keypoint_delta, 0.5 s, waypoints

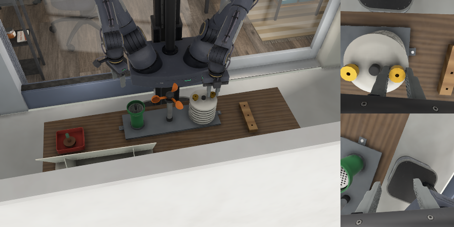R -218 1089 1092, 0 100 0, -63 0 78, 55. L 204 1126 1050, 0 100 0, 99 0 15, 27. Base. Camera 1262, 1 77 64, 100 -1 0

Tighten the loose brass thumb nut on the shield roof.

R500500500 L502500500509500468489499532 B500500500
